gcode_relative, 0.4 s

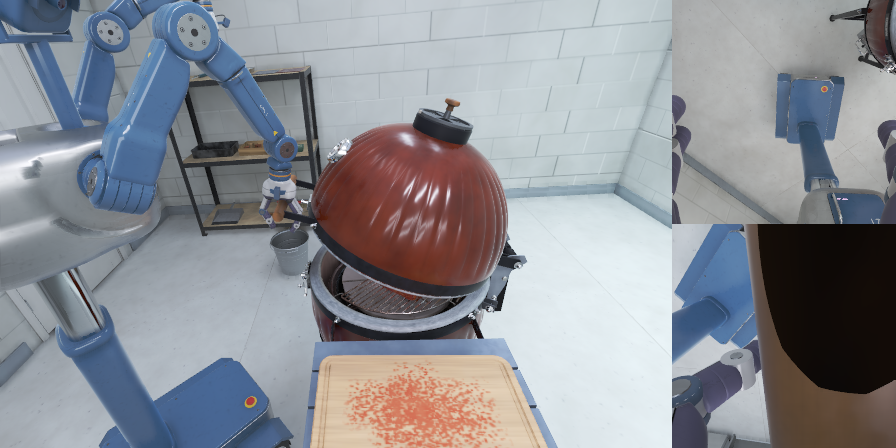R 431 -213 1044, -15 11 -98, 70 -69 -18, 44, tips 0 -17 145, 12 44 146, -12 43 146. L 551 225 1459, 0 0 -100, 0 -100 0, 126, tips 0 75 145, 12 -74 147, -12 -74 147. Camera 8 -977 1522, 56 66 -50, 73 -67 -8

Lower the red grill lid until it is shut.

T1 G91 G1 X-19.5 Y18.3 Z-83.9 A1.5 B1.7 C0.1 S36.2
T1 M100 (thumb) 0.0 6.1 0.0
